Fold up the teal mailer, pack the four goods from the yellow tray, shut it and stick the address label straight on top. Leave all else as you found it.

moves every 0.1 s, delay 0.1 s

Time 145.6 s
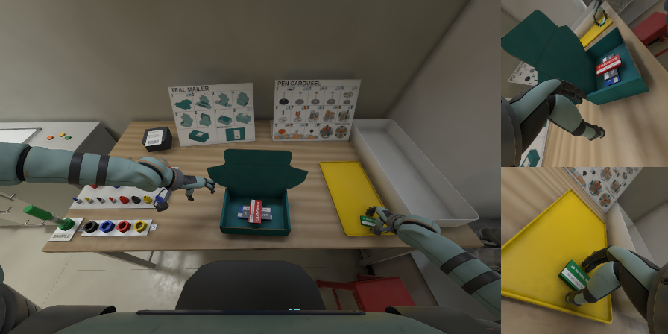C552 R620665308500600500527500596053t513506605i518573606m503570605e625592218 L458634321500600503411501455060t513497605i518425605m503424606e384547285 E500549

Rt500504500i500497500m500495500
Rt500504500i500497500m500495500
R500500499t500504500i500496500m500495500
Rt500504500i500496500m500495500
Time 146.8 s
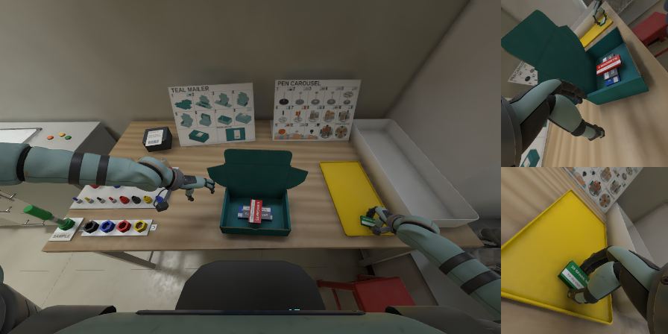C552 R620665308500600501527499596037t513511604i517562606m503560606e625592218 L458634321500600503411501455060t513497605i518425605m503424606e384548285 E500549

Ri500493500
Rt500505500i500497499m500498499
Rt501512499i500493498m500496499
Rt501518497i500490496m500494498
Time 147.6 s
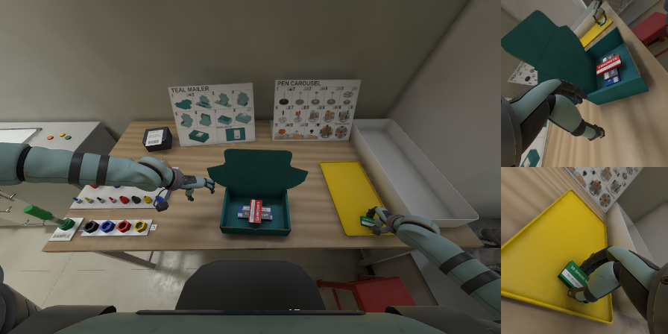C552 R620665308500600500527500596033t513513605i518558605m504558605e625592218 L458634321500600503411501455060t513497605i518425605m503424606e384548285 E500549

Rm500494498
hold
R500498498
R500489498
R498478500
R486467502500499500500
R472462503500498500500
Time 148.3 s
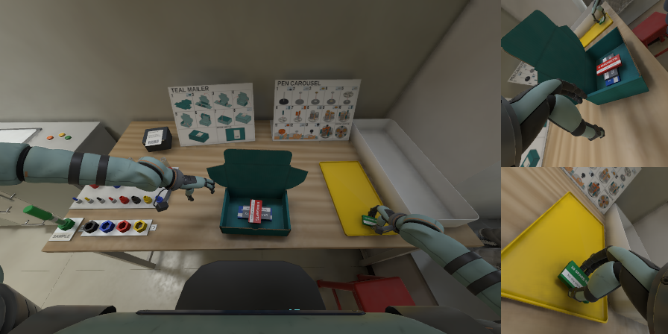C552 R619661308500600500527500596033t513513605i518558605m504558605e626590217 L458634321500600503411501455060t513497605i518425605m503424606e384547285 E500549

R463466506500497500500
R458475507500496500500
R453484508500496501500
R450491508500496501500
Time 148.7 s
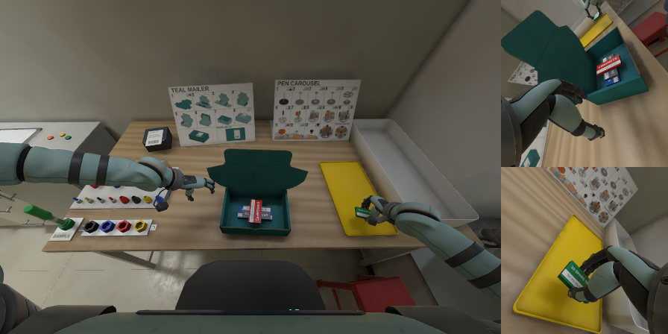C552 R607648310500600500524500597033t513513605i518558605m504558605e627589220 L458634321500600503411501455060t513497605i518425605m503424606e384547285 E500549

R448494508500495500500
R447495508500495500500
R447495508500495501500
R447495507500496501500
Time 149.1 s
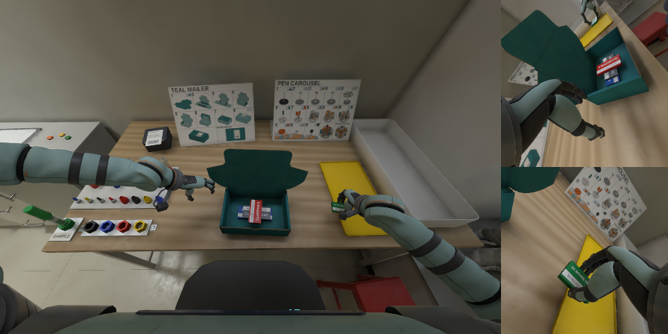C552 R581644315500600500517500599033t513513605i518558605m504558605e620601230 L458634321500600503411501455060t513497605i518425605m503424606e384547285 E500549

R447495505500496500500
R447496502500496500500
R447496498500497501500
R447496495500498501500e462521518
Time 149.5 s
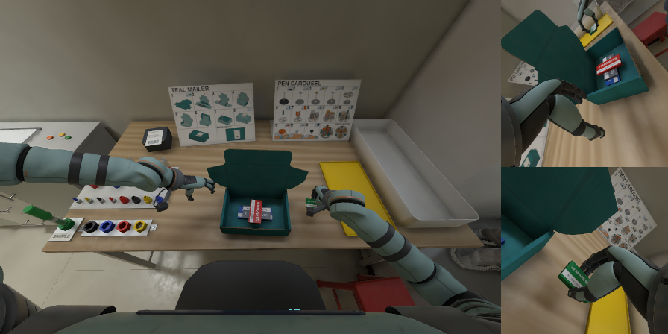C552 R558643317500600500510500599033t513513605i518558605m504558605e607613241 L458634321500600503411501455060t513497605i518425605m503424606e384547285 E500549

R448496495500498501500e460518518
R448497496500497501500e457517516
R447499497e456514515
R447500498500498500500e456510515
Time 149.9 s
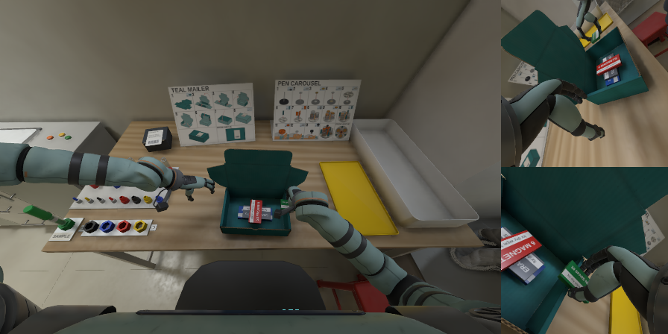C552 R534642316499600500507500600033t513513605i518558605m504558605e589622249 L458634321500600503411501455060t513497605i518425605m503424606e384547285 E500549

R448500499500498500500e457505515
R451503500501498501500e462502514
R467514500e481500509
R485524499e498499505
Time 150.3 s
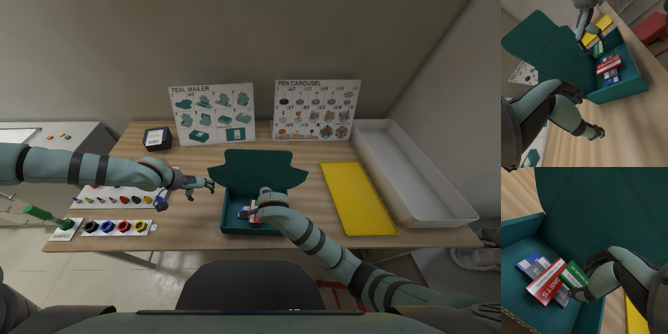C552 R511643316500600500504500600033t513513605i518558605m504558605e570625255 L459634321500600503411501455060t513497605i518425605m503424606e384547285 E500549

R497521499e505498503
R502515499500500500500e506498502
R502512499
R501511499
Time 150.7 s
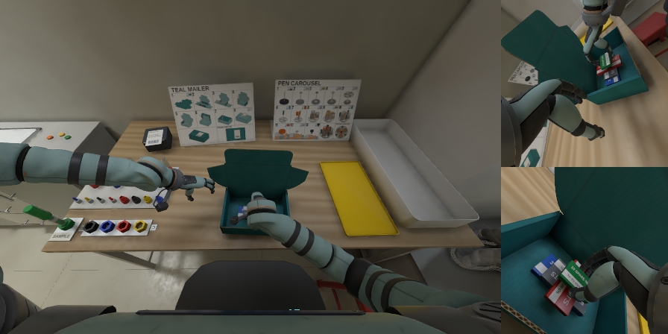C552 R507651316500600501504499600033t513513605i518558605m504558605e570625257 L459634321500600503411501455060t513497605i518425605m503424606e384547285 E500549

hold
R501500499
R501499499
Rt502519496i500490497
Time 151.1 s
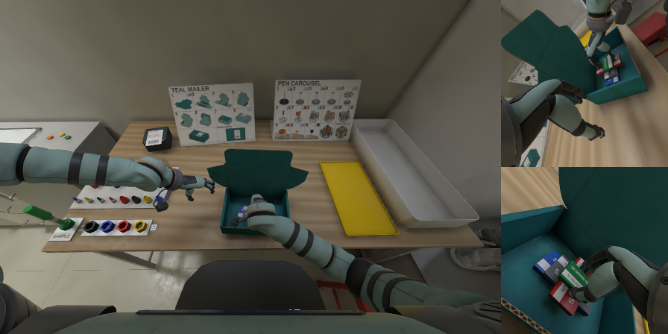C552 R507656316500600500504500600033t513513605i518558605m504558605e571625257 L459634321500600503411501455060t513497605i518425605m503424606e384547285 E500549

hold
hold
hold
R502499499
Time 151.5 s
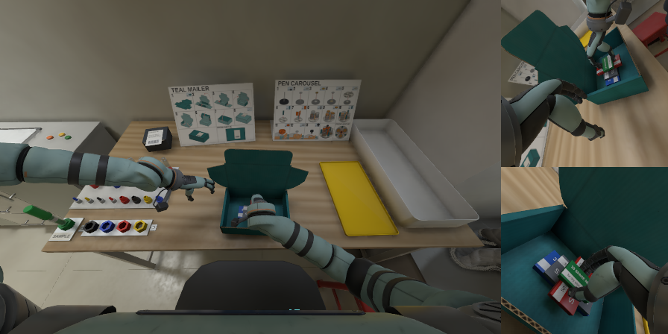C552 R507656316500600500504500600032t513513605i518558605m504558605e571625257 L458634321500600503411501455060t513497605i518425605m503424606e384547285 E500549

hold
hold
hold
R501498499t500509499i500494499m500497499 L492497486499499500500t500496500i500505501m500505500
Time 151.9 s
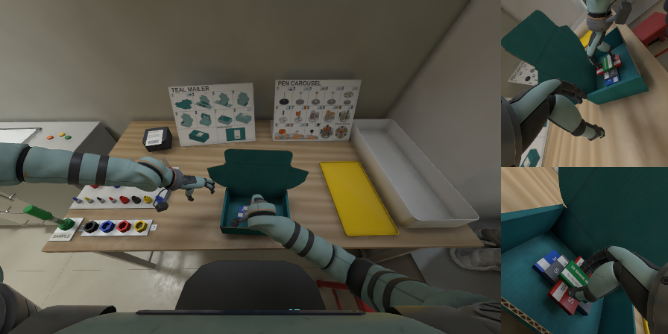C552 R507656316500600500504500600032t514514604i518559605m504558605e571625257 L459634321500600503411501455060t513497605i518425605m503424606e384547285 E500549

R501497499t499500500i500499500m500499500 L485496474498498500500
R500496498t500499500i500501500m500501500 L489497481498498500500i500504500
R500493498t500499500i500502500m500502500 Lt500501500i500499500m500500499
R501476500t500499500i500502500m500503500 Lt500496500i500502500m500502500
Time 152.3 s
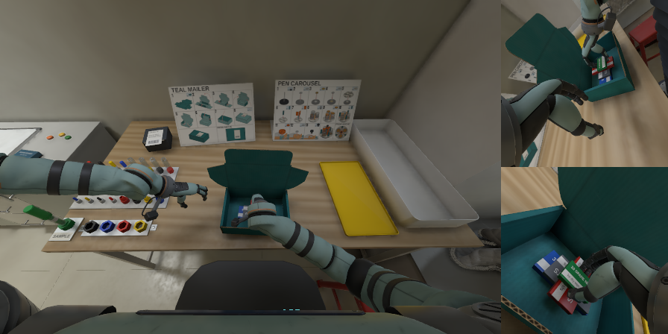C552 R507655316500600501504499600036t513511605i518560605m504559605e571625257 L454633314500600500412500453052t513494605i518430606m503429606e380547279 E500549

R505461501t500498500i500503500m500503500e490501500 L502499500t500499500i499500500m500501500
R523471499t500493500i500509500m500510500e509500497 Lt500498500i500502500
R541487498t500496500i500509500e530499491 L501498498t500491499i500507499m500503499
R549494498t500499500e539496488 Lt500499500i500499500m500499500
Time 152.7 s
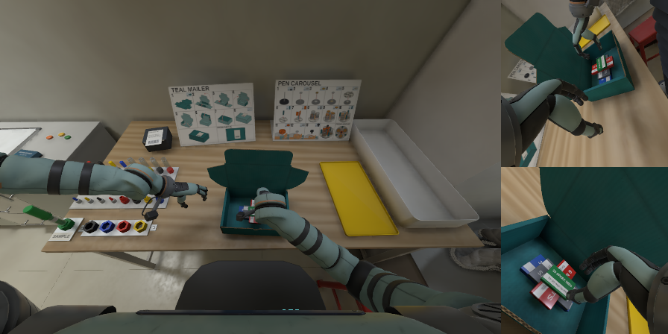C552 R511644316500600500504500600043t513509605i518564606m503564605e571625255 L454634314500600500412500453050t513493605i518430606m503430605e380546279 E500549

R547495498500499500500e540492489 Li500498500m500499500
R540495497500495500500e541488493 Lt500504500i500496500
R531495497500490499500t499501500
R524495498500486499500
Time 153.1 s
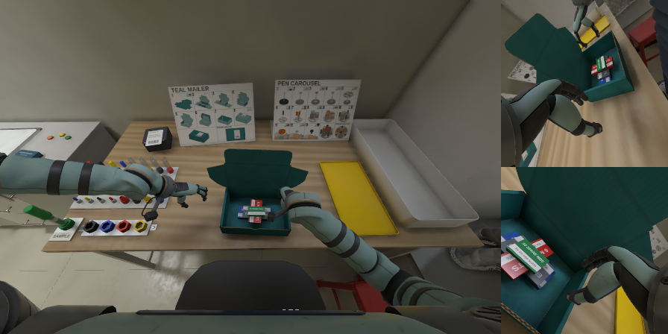C552 R530641315499600501500499600051t513507605i518570605m503571605e589622251 L454633314500600500412500453049t513491605i518430605m503430605e379546279 E500549

R518495497500483500500
R516494497499483500500
R516494496499483500500
R516494496500482500500
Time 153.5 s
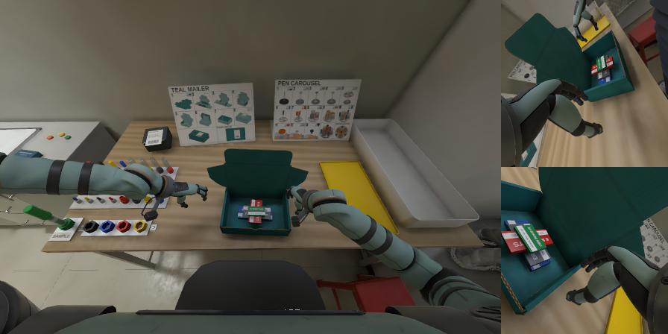C552 R540639314500600500473500596050t513508605i518570605m503571605e605613250 L454633314500600500412500453050t513492605i518429605m503429605e380546279 E500549

R516494497500482500500
R515494497500483501500
R515495497500483501500
R515495496500483500500
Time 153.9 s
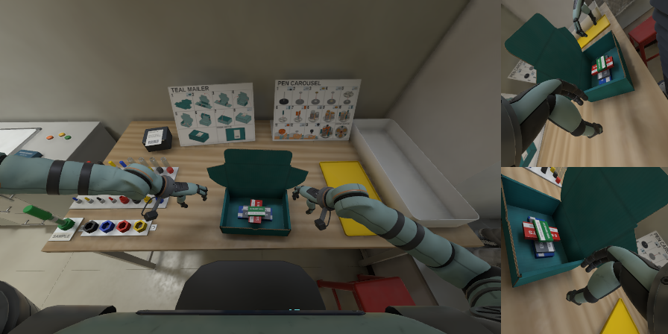C552 R546637313500600500451500587050t512508605i518570605m503571605e618601249 L454633314500600500412500453050t513492605i518429605m503429605e379546279 E500549

R515494496500483500500
R515494497500483500500
R516494497500483500500
R515494497500482500500
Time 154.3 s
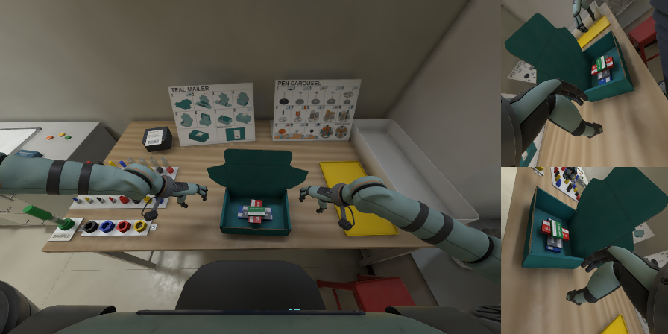C552 R554635311500600500427500569050t512508605i518570605m503571605e626589248 L454633314500600500412500453050t513492605i518429605m503429605e379546279 E500549

R514494497500484500500
R509496498500490500500
hold
hold
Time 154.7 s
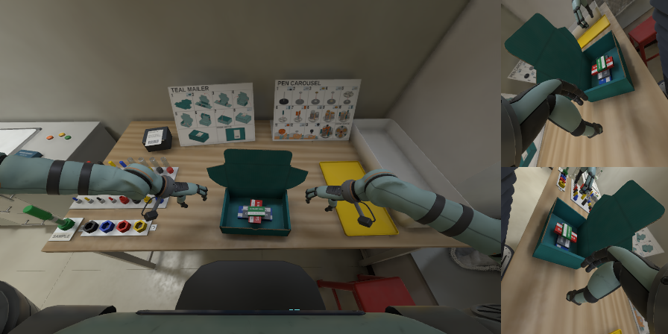C552 R559633311499600500415499553050t512508605i518570605m503571605e630579248 L454633314500600500412500453050t513492605i518429605m503429605e379546279 E500549

hold
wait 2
R499499498
hold
R499498499
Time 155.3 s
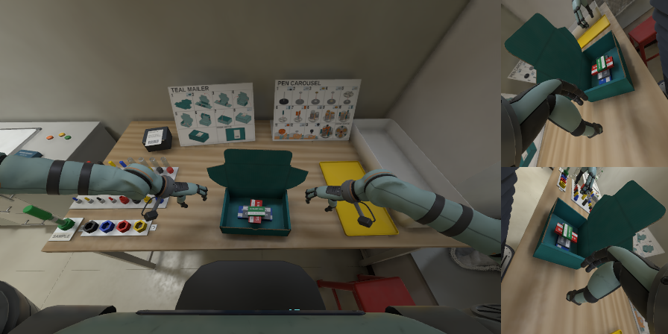C552 R558634311499600500415500553050t512508605i518570605m503571605e630580249 L454633314500600500412500453050t513492605i518429605m503429605e379546279 E500549

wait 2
R500499499 B499500499
B491497491
B478492479
L502497495 B470490471
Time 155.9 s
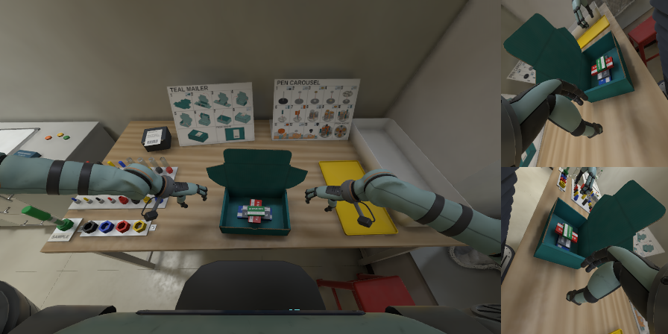C552 R559634310500600500415500553050t512508605i518570605m503571605e631579247 L454634313500600500412500453050t513492605i518429605m503429605e380546277 E500549

B472491473
B483494484
hold
hold
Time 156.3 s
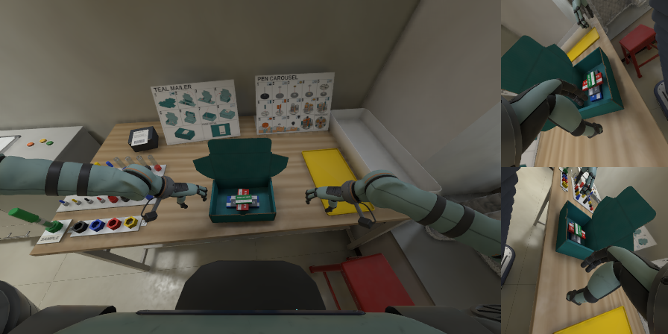C551 R558633312499600501415498553050t512508605i518570605m503571605e628580252 L453632315500600501412500453050t513492605i518429605m503429605e377547283 E500549

hold
hold
hold
hold
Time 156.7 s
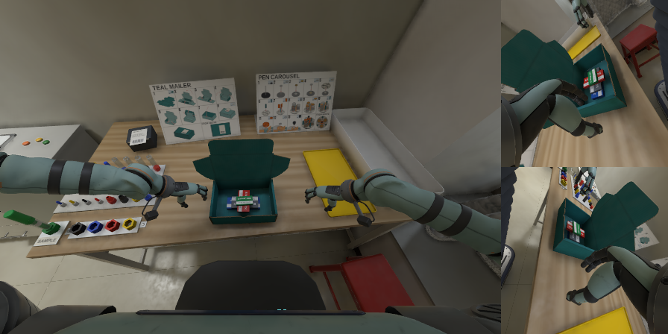C552 R559634310500600499415500553050t512508605i518570605m503571605e631580246 L454634313500600499412500453050t513492605i518429605m503429605e380546276 E500549

hold
hold
hold
R491493510500493500500 L498494507499506500500
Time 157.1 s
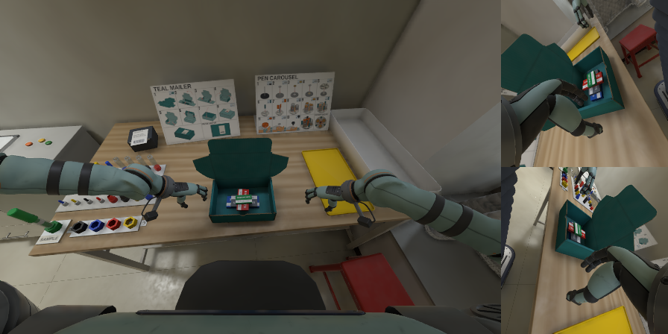C552 R558633311499600500415499553050t512508605i518570605m503571605e630580250 L454633315500600500412500453050t513492605i518429605m503429605e379546280 E500549

R485485517500486500500 L498486512500512500500
R484484518500484500500 L497484516501513501500e512475511
R484484517500484500500 L498484516501512501500e499499499
R483483518500484500500 L499484513500513500500e497509498
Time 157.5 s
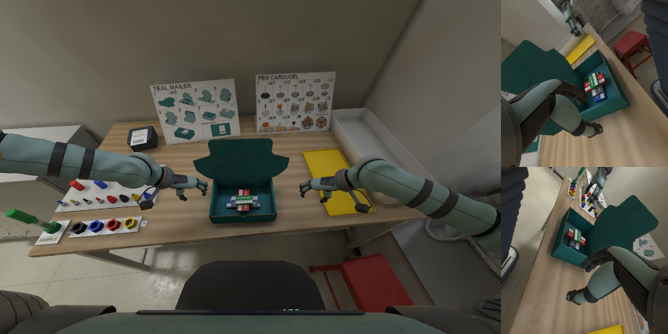C552 R553629316499600500408500538050t512508605i518570605m503571605e627580258 L453629319499600500406500466050t513492605i518429605m503429605e384537283 E500549

R482483519500484500500 L497484513499514499500e498510500
R482484519500484500500 L497484514499514499500
R483483519501484500500 L498483514500514500500
R483484519501484500500 L499484514500513500500
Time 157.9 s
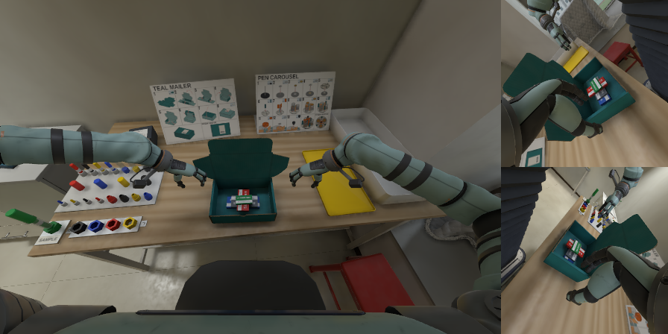C552 R546622325500600499401500514050t512508605i518570605m503571605e620580273 L452622326500600500401500486050t513492605i518429605m503429605e383540283 E500549

R484484519500483500500 L499484514500513500500
R484484519500483500500 L499484514500513500500
R484484518501485500500 L498485514500513500500
R489489510501491499500 L499490508500508500500
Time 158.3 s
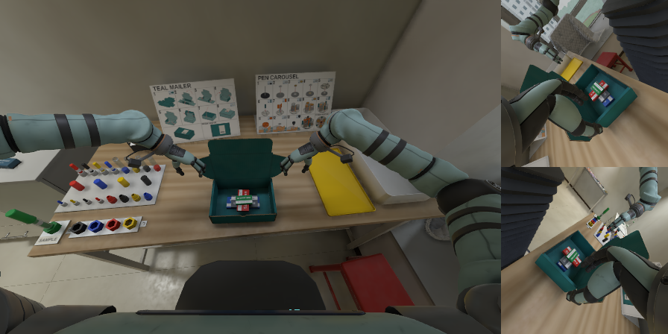C552 R538616334500600499401500488050t512508605i518570605m503571605e609578286 L452616332500600500400500507050t513492605i518429605m503429605e386542286 E500549

R496495502
R501498499500500500500
R502498498 L501498498
hold
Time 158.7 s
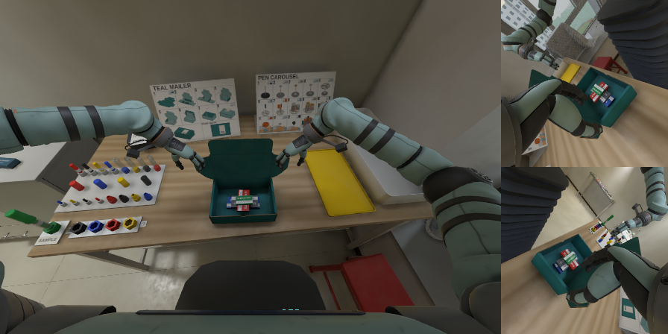C552 R536613337501600500402500479050t512508605i518570605m503571605e605576290 L451614334500600499401500514050t513492605i518429605m503429605e387542287 E500549

hold
hold
Le500506501
Le496520498
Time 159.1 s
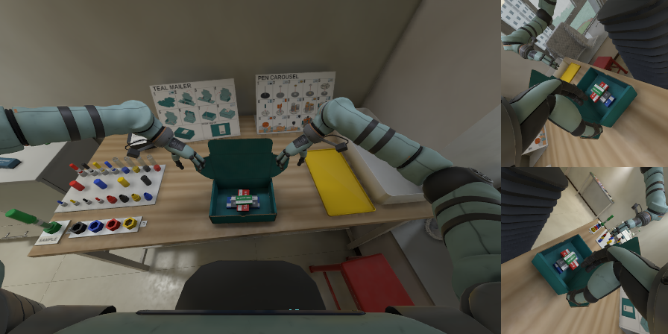C552 R536613337500600500402500480050t512508605i518570605m503571605e605576290 L451613335500600499401500514050t513492605i518429605m503429605e387542288 E500549

Le492533493
Le495537494
Le498538495
Le501541495
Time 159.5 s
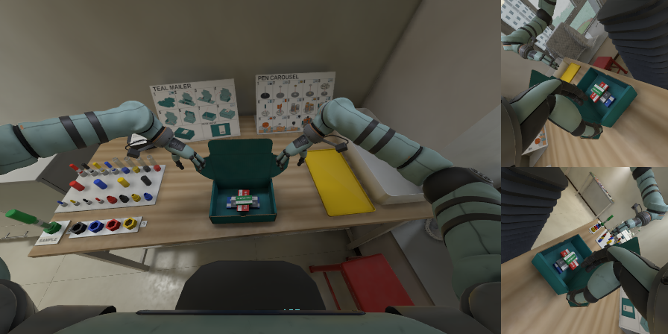C552 R536613337500600500402500480050t512508605i518570605m503571605e605576290 L451613335500600499401500514050t513492605i518429605m503429605e385554285 E500549

Le504544494
Le509544495
Le513544496
L501498499501501500500e518544497
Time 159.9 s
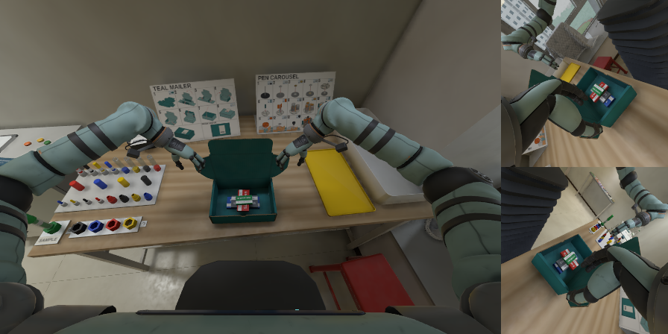C552 R536613337500600500402500480050t512508605i518570605m503571605e605576290 L451614335500600499401500514050t513492605i518429605m503429605e386573282 E500549

Le524544498
L501498499500500500500e529541499
Le533537500
R500499499 L501498499e535533501
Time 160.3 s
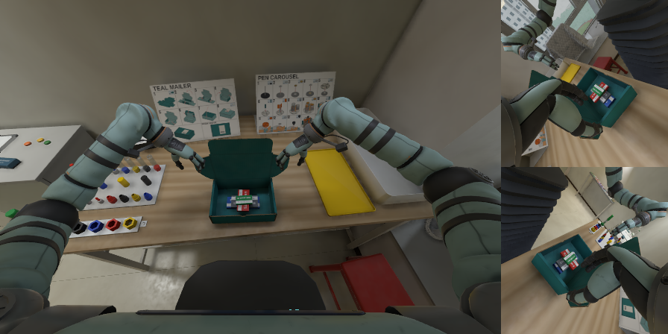C552 R536613337500600500402500480050t512508605i518570605m503571605e605576290 L451614335501600500401501514050t513492605i518429605m503429605e396592281 E500549

Le537528503
L501498499e537522504
Le533515504
hold
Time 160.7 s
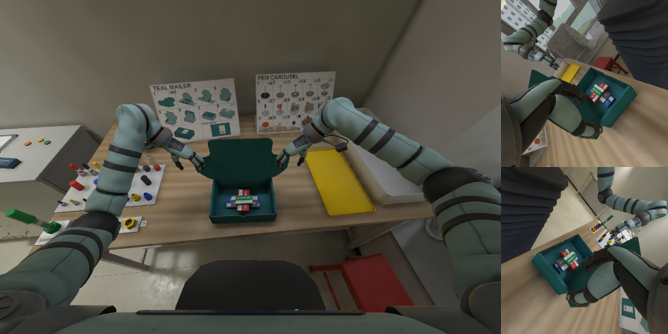C552 R536613337500600500402500480050t512508605i518570605m503571605e605576291 L451614335501600499401501514050t513492605i518429605m503429605e411605280 E500549

hold
hold
hold
R500499508500492500500 L499498508500508500500
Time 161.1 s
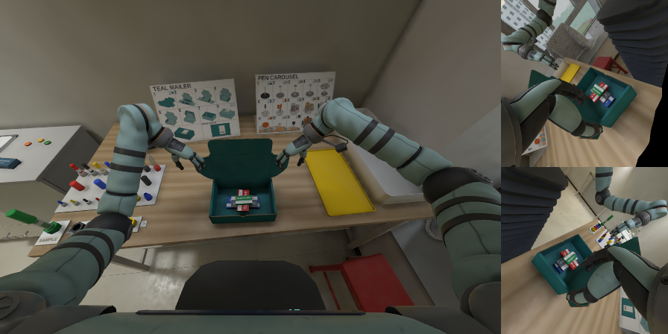C552 R536613337500600500402500480050t512508605i518570605m503571605e605576291 L451614335500600499401500514050t513492605i518429605m503429605e415607281 E500549

R501499516501484500500 L499498516501515500500
R500499519501482500500 L499498519501518500500
R500499519500482500500 L499498519500518500500e498473523
R500498518500482500500 L498498518501518500500e499471523
